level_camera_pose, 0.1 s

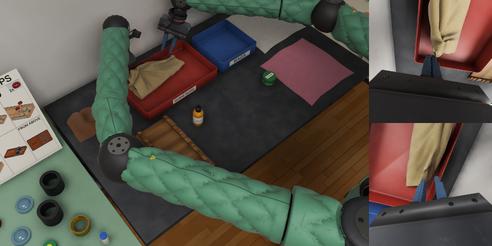R -68 1018 1100, -29 93 -23, -94 -23 27, 22. L -217 1009 954, 0 100 0, 63 0 -78, 1. Base. Camera 1091, 0 81 59, 100 0 0
R483754525471593477406477527022 L446752489500600500563500422001 B500500500

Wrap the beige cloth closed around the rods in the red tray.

R483755525471593477406477526022 L446752488500600500563500422003
